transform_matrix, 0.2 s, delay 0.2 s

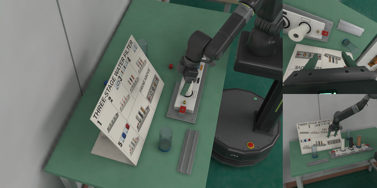R 395 484 215, 18 26 -95, -40 90 17, 79. Base. Camera 304 1333 1248, 19 -58 -79, -96 -29 -1
matrix: -0.899 -0.400 0.176 0.395 -0.349 0.900 0.262 0.484 -0.263 0.174 -0.949 0.215; gripper: 0.079
base: 0.000 0.000 0.000

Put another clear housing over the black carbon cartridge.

matrix: -0.511 -0.852 0.113 0.400 -0.810 0.521 0.271 0.568 -0.290 0.047 -0.956 0.204
